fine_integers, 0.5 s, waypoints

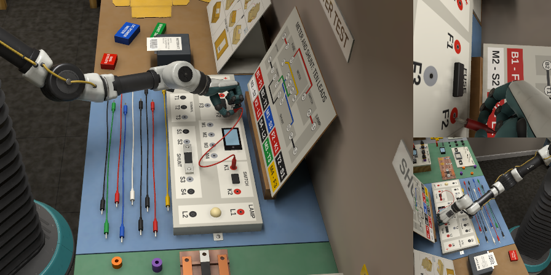R 489 -706 59, 1 -68 -73, 99 -8 8, 1, tips 18 35 106, 21 55 108, 6 45 62, -11 43 55, -22 42 50. Base. Camera -577 -1305 1131, 60 40 -69, 58 -82 3
48925,-70598,5890,18690,16645,-6465,54,1758,3463,10588,2140,5506,10803,640,4528,6207,-1058,4338,5533,-2204,4223,5049,0,0,0

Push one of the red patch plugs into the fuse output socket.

48691,-70876,5640,18680,16637,-6476,0,1923,4275,10200,2095,4669,10272,638,4531,6198,-1081,4351,5519,-2156,4225,5054,-8,5,-3
